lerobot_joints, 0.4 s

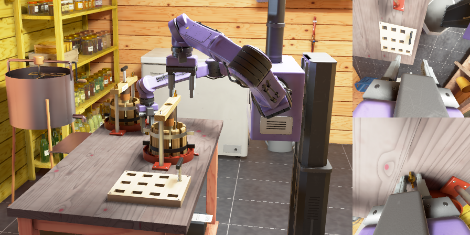R joints 83 55 84 78 -64 -92 -67, 570 -359 24, 0 0 -100, 87 49 0, 30. L joints 154 59 60 121 -8 -122 3, 360 219 341, 0 0 -100, -100 9 0, 56. Torso joints 699. Base. Camera 230 1738 712, 9 -95 -28, -100 -10 0
{"right_j1.pos": 82.7, "right_j2.pos": 54.6, "right_j3.pos": 83.9, "right_j4.pos": 78.4, "right_j5.pos": -64.4, "right_j6.pos": -92.3, "right_j7.pos": -67.4, "right_grip.pos": 32, "left_j1.pos": 153.9, "left_j2.pos": 58.6, "left_j3.pos": 60.2, "left_j4.pos": 120.6, "left_j5.pos": -8.5, "left_j6.pos": -121.8, "left_j7.pos": 3.2, "left_grip.pos": 59, "t1.pos": 698.5, "forward.pos": 0.0, "left.pos": 0.0, "turn_left.pos": 0.0}

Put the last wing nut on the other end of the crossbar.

{"right_j1.pos": 82.7, "right_j2.pos": 54.6, "right_j3.pos": 83.9, "right_j4.pos": 78.3, "right_j5.pos": -64.4, "right_j6.pos": -92.3, "right_j7.pos": -67.5, "right_grip.pos": 0, "left_j1.pos": 153.8, "left_j2.pos": 58.6, "left_j3.pos": 60.2, "left_j4.pos": 120.6, "left_j5.pos": -8.5, "left_j6.pos": -121.8, "left_j7.pos": 3.2, "left_grip.pos": 59, "t1.pos": 698.5, "forward.pos": 0.0, "left.pos": 0.0, "turn_left.pos": 0.0}
